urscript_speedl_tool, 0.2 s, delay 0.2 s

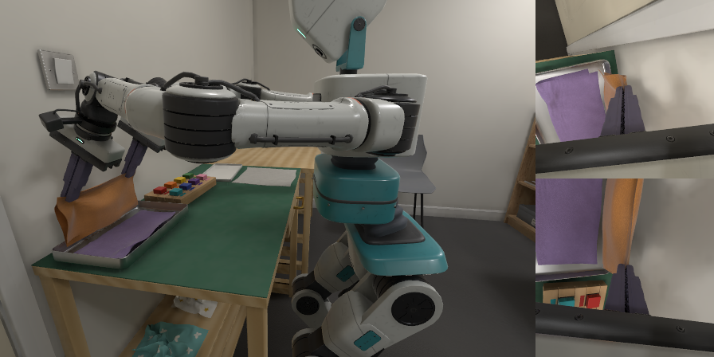R -408 212 730, -53 84 11, -83 -54 16, 2. L -444 210 545, -54 84 10, -82 -55 16, 2. Base. Camera 357, 0 31 95, 100 1 0

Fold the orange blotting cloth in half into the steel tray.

speedl(in_tool([-0.001, -0.041, 0.033, 0.00, 0.00, 0.00]), a=5) # right
rq_move(255) # right
speedl(in_tool([0.002, -0.045, 0.042, 0.00, 0.00, 0.00]), a=5) # left
rq_move(255) # left
set_base([0.000, 0.000, 0.00])
